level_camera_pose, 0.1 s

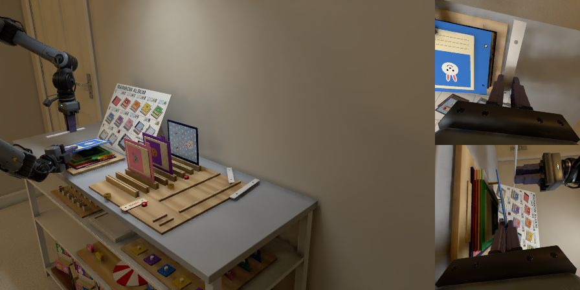R -572 479 1289, 25 2 97, -12 -99 5, 5. L -640 442 1454, 0 100 0, -71 0 71, 19. Base. Camera 555, 0 34 94, 100 1 0
R357620572525502597488401505005 L340611614500600500429500571019 B500500500

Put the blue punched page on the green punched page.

R357621572525502597488401505000 L340610614500600500429500571015
